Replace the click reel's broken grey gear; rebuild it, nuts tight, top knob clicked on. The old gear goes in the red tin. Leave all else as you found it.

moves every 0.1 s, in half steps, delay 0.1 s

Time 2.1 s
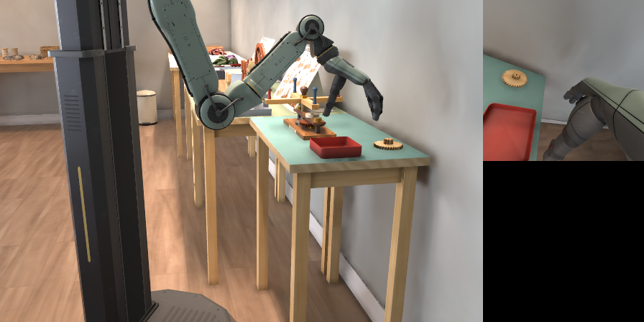C517 R583565590500600500596500473115t519487648i527625649m505626650r484626645e487559578

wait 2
Ri501500500m501500500r500488501
Ri502500500m502500500r500451492
Ri503500500m502500500r502430465
Rm502500500r503441438
Rr504473445
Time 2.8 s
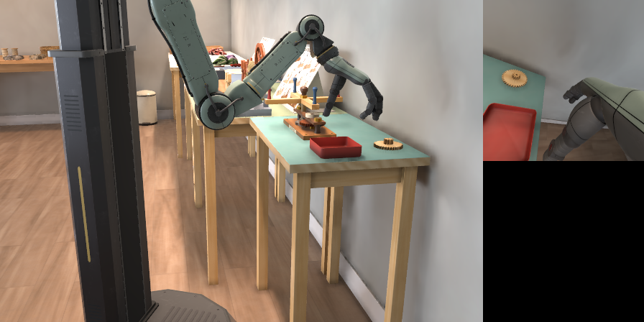C517 R583565590500600500596500473115t519487648i530625649m507626650r484562624e487559578

hold
Rr500500491
Ri500499500
R500498492500502500500t500504501i500494501m500496500
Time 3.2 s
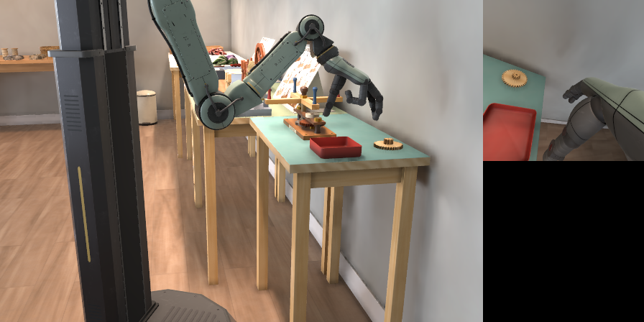C517 R583565590500600500596500473115t519487647i530625649m508626650r487549581e487559578

R498494478500504500500t500507501i500491501m500493500
R495490460500508500500t500510501i500489500m500490500
R492486442500512500500t500510500i500489500m500489500
R490482424500516500500t500510500i500490500m500489500
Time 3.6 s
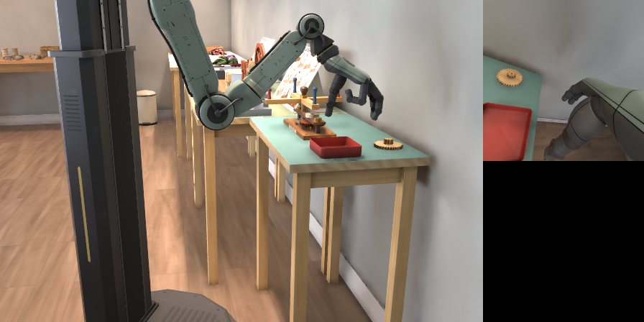C517 R583563586500600500595500470103t520494649i530615650m508619650r487549580e487559576

R488478410500518500500t500510500i500490500m500489500
R489478403498518501500t500511500i500490500m500490500
R489478403498520501500t500511500i500489500m500489500
R489476403498520501500t500511500i500489500m500489500
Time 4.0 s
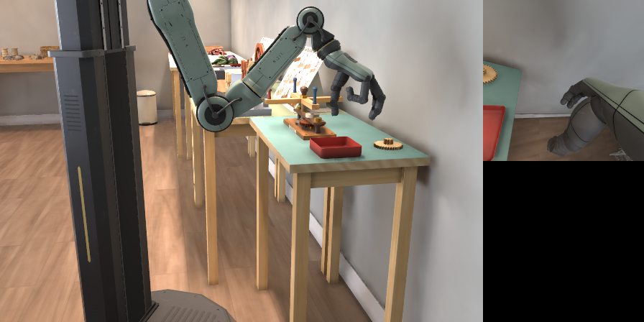C517 R581559567500600500591500458077t520507649i530602650m508605650r487549580e487559572

R489476403498520501500t500510500i500489500m500489500
R491476405500520500500t500510500i500495500m500494500
R489478403500520500500t500507500i500497500m500495500
R489478403498520501500t500502500m500496500
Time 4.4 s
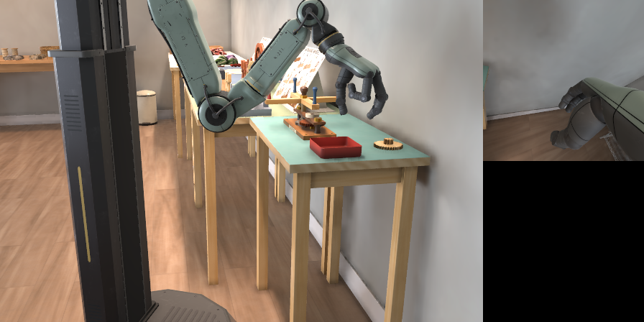C517 R578554545501600501583500444051t520520649i530589650m508592650r487549580e491558565

R489476403498520501500t500499500i500499500m500499500
R489476403498520501500t500509499i500494499m500495499r500500498
R489476403498520501500t500501500i501500500m500499500r500499500
R489476403498520501500t500506499i500498499m500496499r500500499
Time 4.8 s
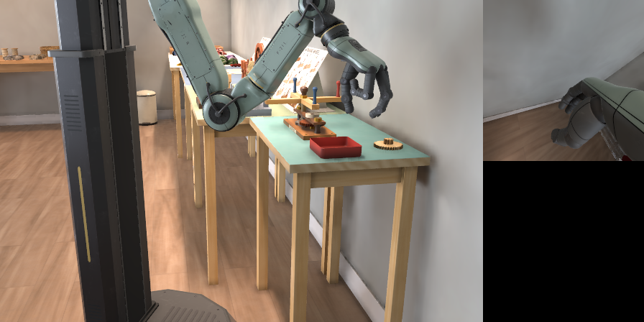C517 R576549524500600501574500432045t520524649i530587650m508588650r487549579e495555557

R489478405498520501500t500497500i500503500m500501500r500500501
R490480413498518501500
R491482426498516501500
R493486446498512501500
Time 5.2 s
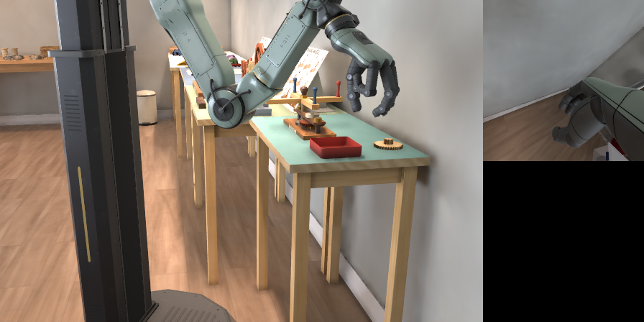C517 R573543501500600501562500421043t520525648i530587650m508587649r487548580e501550546

R496490464498508501500
R499494482
R500498494
hold
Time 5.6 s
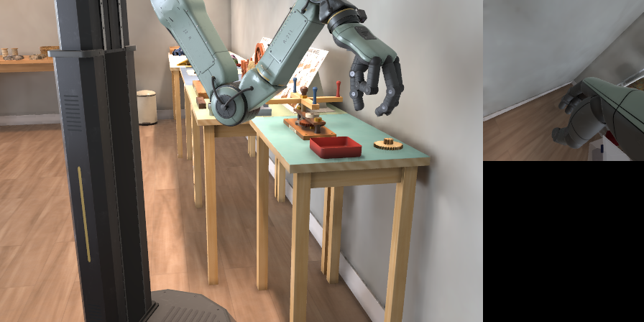C517 R572541494500600500558500418044t520525648i530588650m508587649r487548580e502549543

hold
hold
B500500502
B500500506
B500500512
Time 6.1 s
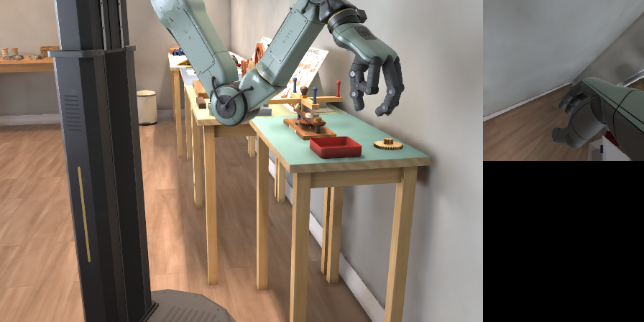C517 R572541494500600500558500419044t520525648i530588650m508587649r487548580e502549543

B500500518
B500500524
R501500502 B500500529
B500500534
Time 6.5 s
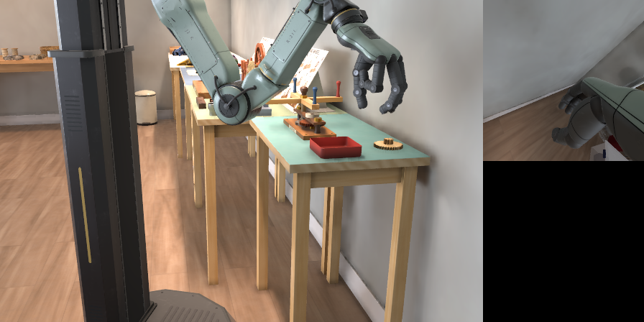C517 R576541501500600500562500422044t520525648i530588650m508587649r487548580e504549547

B500500539
B500500545
B500500549
R501500502 B500500553
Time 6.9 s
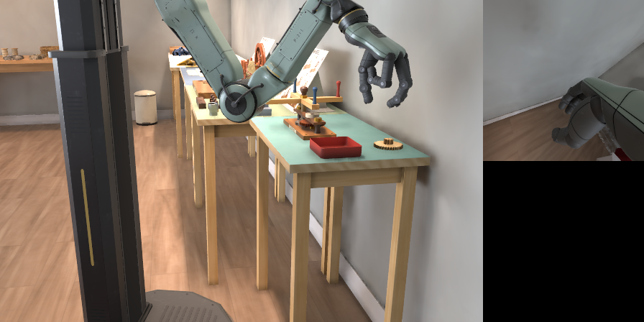C517 R585542521500600500572500431044t520525648i530588650m508587649r487548580e507549558

B500500556
B500500559
B500500562
B500500564
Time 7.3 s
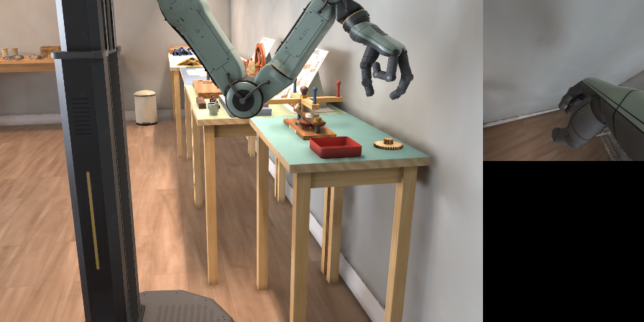C517 R592542549500600500583500445044t520525648i530588650m508587649r487548580e509549571

B500500566
B500500568
R499498502 B500500568
B500500569
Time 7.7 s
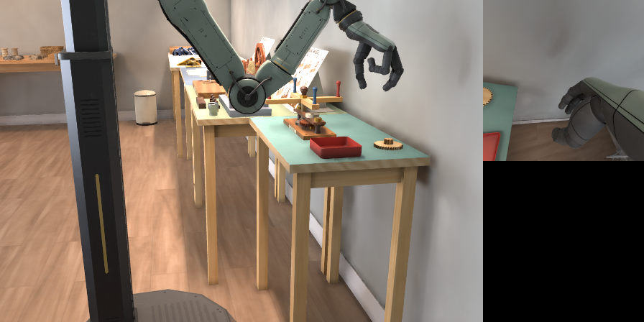C517 R594542582500600500593500463044t520525648i530588650m508587649r487548580e508549587

R500500500 B500500568
B500500568
B500500566
B500500565
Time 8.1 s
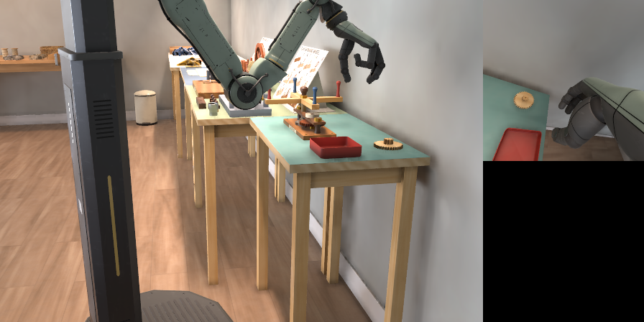C517 R590542615500600500599500483044t520525648i530588650m508587649r487548580e504549602

B500500562
B500500560
B500500557
B500500553
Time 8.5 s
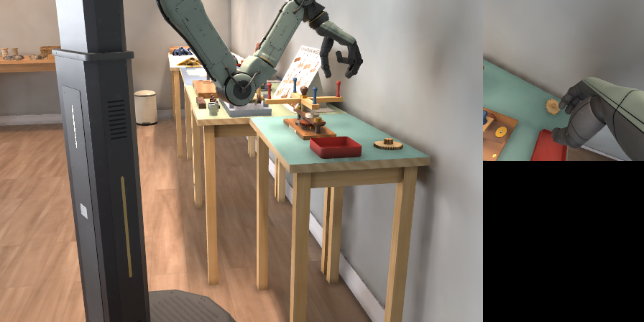C517 R581542640500600500600500500044t520525648i530588650m508587649r487548580e500549611

B500500549
B500500545
R501500498 B500500540
B500500535
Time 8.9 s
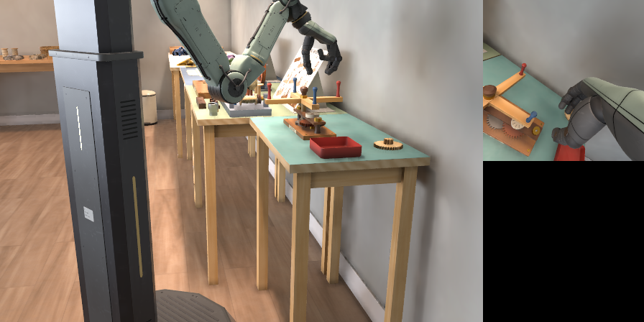C517 R568542664500600500599500517044t520525648i530588650m508587649r487548580e492549622

B500500529
B500500524
B500500519
B500500513
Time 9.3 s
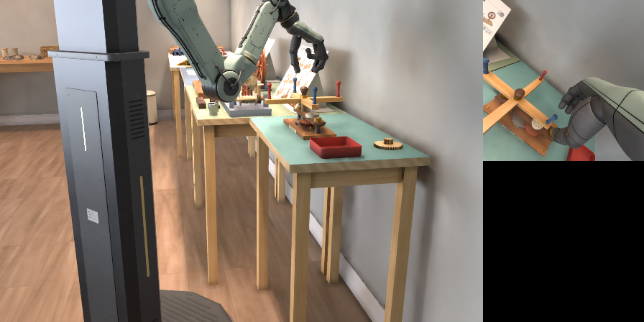C517 R560542674500600500597500525044t520525648i530588650m508587649r487548580e489549626

R501498498 B500500507
B501500505
B503500511
B507500523
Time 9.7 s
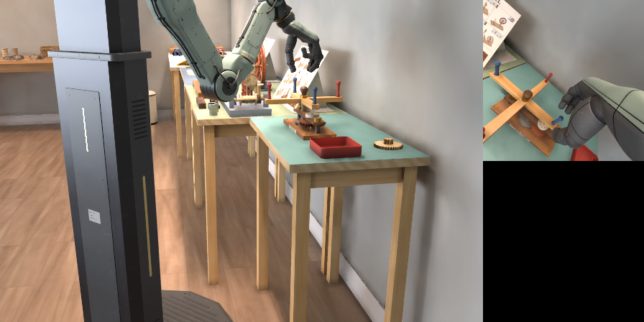C517 R557541678500600500596500528044t520525648i530588650m508587649r487548580e487549628

R499502504 B511500537
R497502505 B514501547
B516501554
R498500501 B517501556
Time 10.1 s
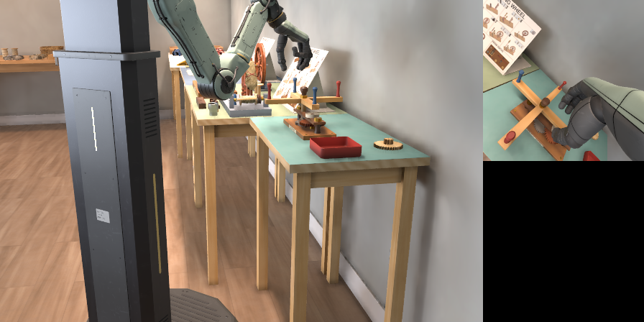C517 R546541697500600500592500540044t520525648i530588650m508587649r487548580e483549640

B517501555
B516501552
B513501545
B510500536
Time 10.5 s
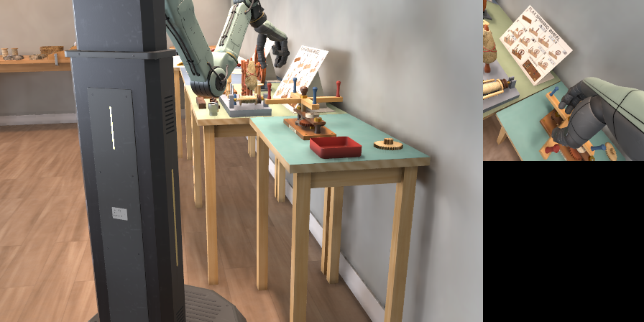C517 R531542717500600500585500553044t520525648i530588650m508587649r487548580e477549650

B507500523
R501498498 B504500511
R503498497
hold
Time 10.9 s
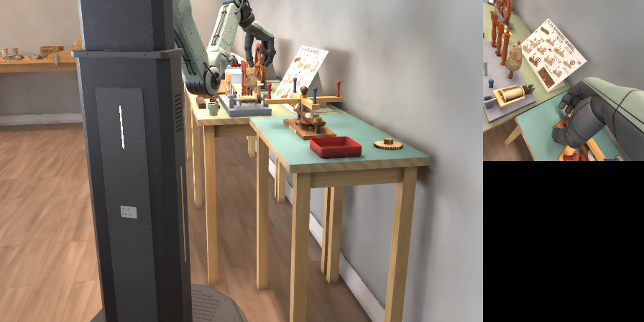C517 R521541727500600500581500559044t520525648i530588650m508587649r487548580e473549656

hold
R500500500
hold
hold
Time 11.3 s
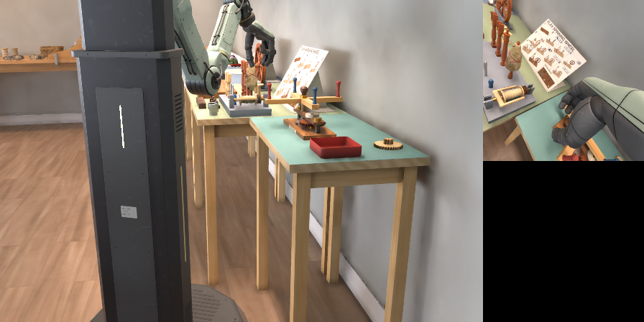C517 R521541727500600500581500559044t520525648i530588650m508587649r487548580e473549656

hold
R515500494500504500500
R529500485500510500500
R550502477500516500500
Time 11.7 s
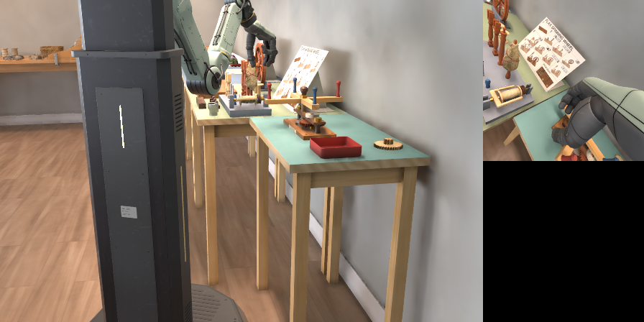C517 R525541725500600500583500556044t520525648i530588650m508587649r487548580e474549656

R568504470500520500500
R584504461500526500500
R594504456500528500500
R597504455499530498500
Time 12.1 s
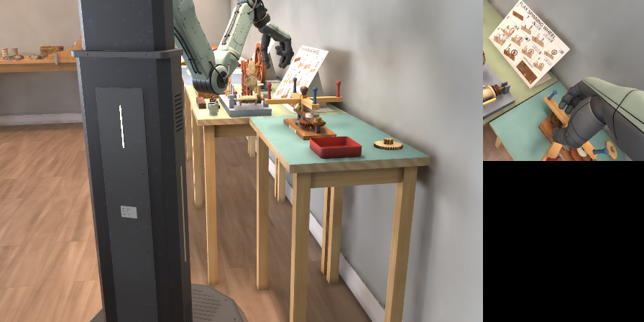C517 R540542718499600500591501542044t520525648i530588650m508587649r487548580e479548654

R594504456499530498500
R583502462499526498500
R570502469499520498500
R548502478499514498500
